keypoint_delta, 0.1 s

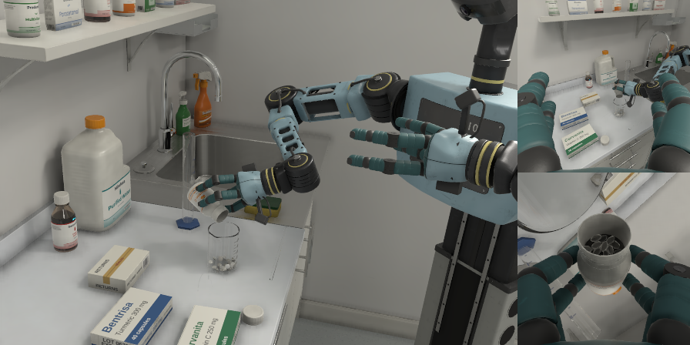R -80 517 1057, -92 38 6, -31 -64 -70, 41, tips 19 -28 131, 19 29 131, -19 28 131, -19 -28 131. L 195 240 717, -75 7 66, 66 6 75, 112, tips 19 66 131, 19 -66 131, -19 -66 131, -19 66 131. Camera 666, 3 39 92, 100 -7 0

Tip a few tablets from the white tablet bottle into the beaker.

R500500500496490490505509510t500510498i500483495m500483496r500517496 L500500500501500500501500500
